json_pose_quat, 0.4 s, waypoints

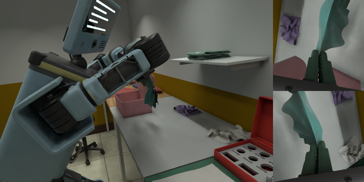R 489 88 257, 46 9 -88, 89 -7 45, 3. L 487 195 255, 47 -8 -88, -88 -3 -46, 4. Base. Camera 156 -784 466, 26 94 -24, 95 -29 -10
{"right": {"position": [0.489, 0.088, 0.257], "rotation": [0.129, 0.702, 0.670, 0.204], "gripper": 0.003}, "left": {"position": [0.487, 0.195, 0.255], "rotation": [0.139, -0.691, 0.681, -0.200], "gripper": 0.004}, "base": [0.000, 0.000, 0.000]}

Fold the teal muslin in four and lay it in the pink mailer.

{"right": {"rotation": [0.130, 0.702, 0.671, 0.203], "gripper": 0.005}, "left": {"position": [0.487, 0.196, 0.255], "rotation": [0.139, -0.691, 0.680, -0.201], "gripper": 0.005}, "base": [0.001, 0.037, 0.000]}
